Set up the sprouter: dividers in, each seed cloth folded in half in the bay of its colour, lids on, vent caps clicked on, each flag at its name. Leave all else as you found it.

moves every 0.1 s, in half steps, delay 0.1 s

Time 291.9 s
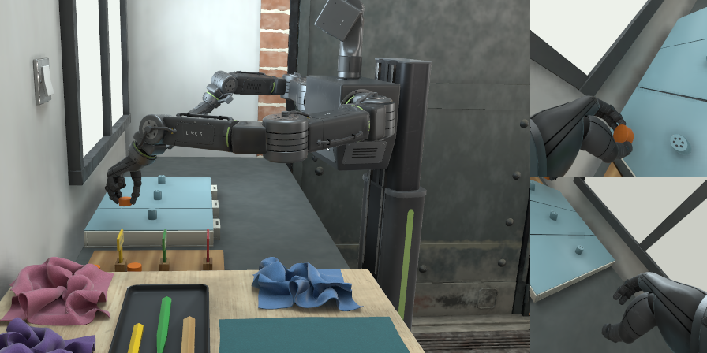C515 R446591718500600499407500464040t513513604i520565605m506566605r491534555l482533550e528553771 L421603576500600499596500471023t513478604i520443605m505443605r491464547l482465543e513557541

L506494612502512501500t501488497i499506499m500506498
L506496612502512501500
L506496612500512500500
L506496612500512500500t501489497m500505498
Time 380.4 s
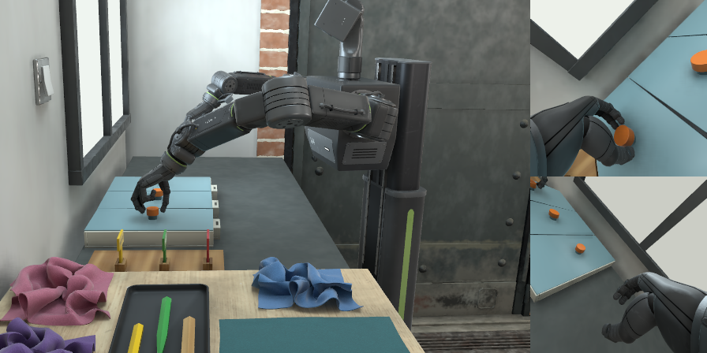C515 R446591718500600499407500464040t513513604i520565605m506566605r491534555l482533550e528553771 L435611584500600500600500506036t513485604i520437605m505437605r492466554l482467549e513539541

Ll500500501
L501498498r500500501
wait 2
L503490500t500499500i500501500
L504480498t500491499i499505499m500504499r500500499l500500499
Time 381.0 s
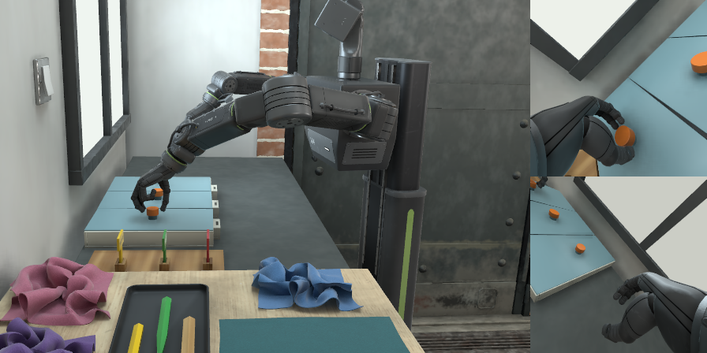C515 R446591718500600499407500464040t513513604i520565605m506566605r491534555l482533550e528553771 L435611584500600500600500506036t513485604i520437605m505437605r492466555l482467550e513539541

L507466493502500501500t500498500i500502500m500502500r500501500l501500500e511478495
L513456485503500502500t500491499i499504500m500505499r500500499l500500499
L526456467507500500500t500502500i500499500m500500501r500500501l500500501
L539462444512498501500i500499500
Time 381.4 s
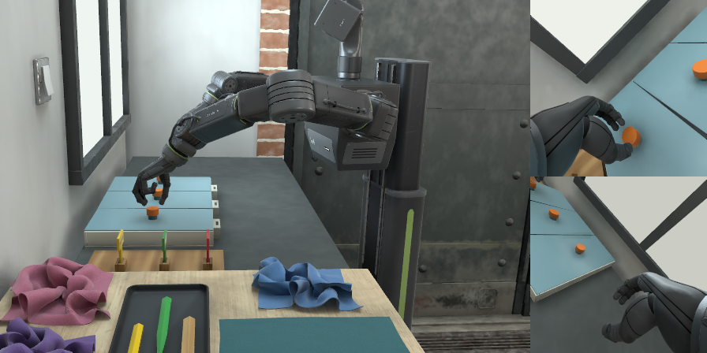C515 R446591718500600499407500464040t513513604i520565605m506566605r491534555l482533550e528553771 L436606583500600501600500506025t513478604i520441605m505441605r492466555l482467550e515536540

L552474427517498500500
L561484413520498502500e592510433
L565490409522498501500l500500499
L567492405522498501500
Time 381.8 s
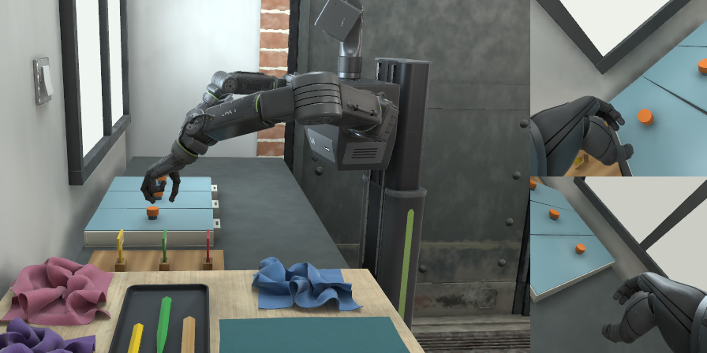C515 R446591718500600499407500464040t513513604i520565605m506566605r491534555l482533550e528553771 L444601571499599510600500508030t513482604i520439605m505439606r492466556l482467551e527536531

L567492405522498501500
L567494405522500501500
L566492407520500502500
L566494407520498502500
